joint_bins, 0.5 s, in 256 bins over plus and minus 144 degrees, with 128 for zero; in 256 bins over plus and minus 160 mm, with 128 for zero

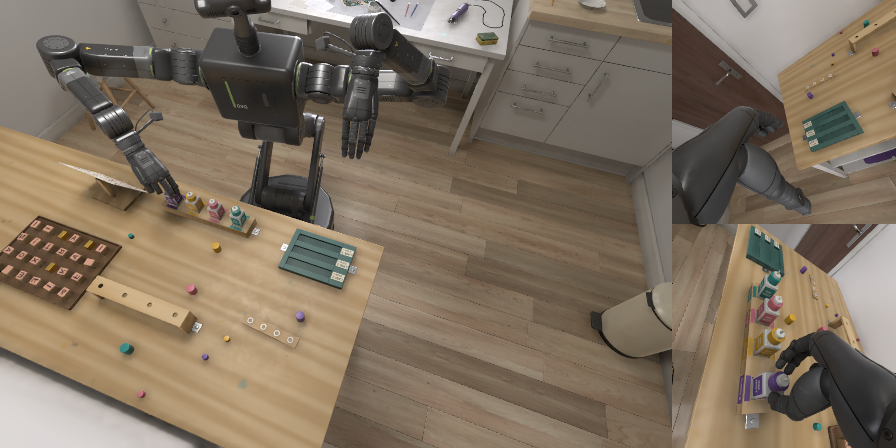R joints 129 65 -119 125 99 -45 1, 421 -180 98, 0 0 -100, 57 82 0, 32, tips 15 23 124, 24 70 125, 7 70 125, -10 40 66, -21 40 59. L joints 154 79 -90 118 101 -104 40, 348 351 336, 0 0 -100, -100 0 0, 96, tips 15 12 123, 21 -106 124, 4 -106 125, -13 -107 122, -28 -104 102. Torso joints 190. Base. Camera 973 409 901, -54 -7 -84, -17 98 2

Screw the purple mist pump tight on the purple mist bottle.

111 120 146 111 151 104 75 85 128 128 128 128 128 128 128 128 128 128 128 128 128 128 128 126 128 130 128 128 128 128 255 128 128 128 128 128 128 128 128 128 128 128 128 128 128 128 128 128 128 128
